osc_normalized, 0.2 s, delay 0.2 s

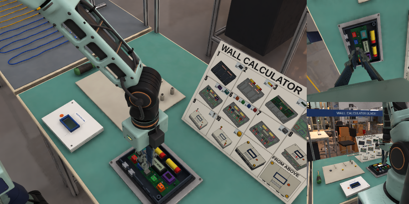R 404 -243 98, 1 0 -100, 100 2 1, 11. Base. Camera 140 -582 790, 44 52 -73, 76 -65 0

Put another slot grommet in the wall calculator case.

[-0.052, -0.030, -0.070, 0.002, 0.002, -0.012, 0.99, 0.000, 0.000, 0.000]
